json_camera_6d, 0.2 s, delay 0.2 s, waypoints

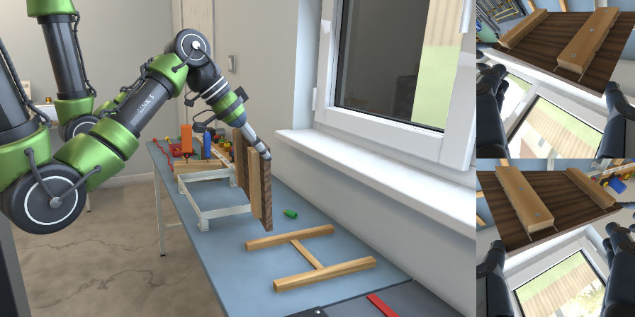R 23 -58 784, 38 41 83, -50 -66 56, 126, tips 0 -80 143, 12 75 147, -12 74 147. L -19 -123 977, 61 75 -25, 18 18 97, 126, tips 0 78 144, 12 -74 146, -12 -74 146. Base. Camera 511, 0 -95 -31
{"right": {"position": [0.023, -0.058, 0.784], "rotation": [-0.779, 0.626, 0.044, -0.500, -0.662, 0.558], "gripper": 0.126, "thumb": [0.000, -0.080, 0.143], "index": [0.012, 0.075, 0.147], "middle": [-0.012, 0.074, 0.147]}, "left": {"position": [-0.019, -0.123, 0.977], "rotation": [-0.774, 0.632, 0.030, 0.183, 0.179, 0.967], "gripper": 0.126, "thumb": [0.000, 0.078, 0.144], "index": [0.012, -0.074, 0.146], "middle": [-0.012, -0.074, 0.146]}, "base": [0.000, 0.000, 0.000]}

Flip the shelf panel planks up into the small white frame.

{"right": {"position": [-0.030, -0.094, 0.904], "rotation": [-0.719, 0.684, 0.124, -0.519, -0.647, 0.559], "gripper": 0.120, "thumb": [0.000, -0.041, 0.153], "index": [0.012, 0.075, 0.146], "middle": [-0.012, 0.074, 0.146]}, "left": {"position": [-0.046, -0.154, 1.083], "rotation": [-0.700, 0.696, 0.160, 0.361, 0.152, 0.920], "gripper": 0.120, "thumb": [0.000, 0.042, 0.153], "index": [0.012, -0.074, 0.146], "middle": [-0.012, -0.074, 0.146]}, "base": [0.000, 0.000, 0.000]}
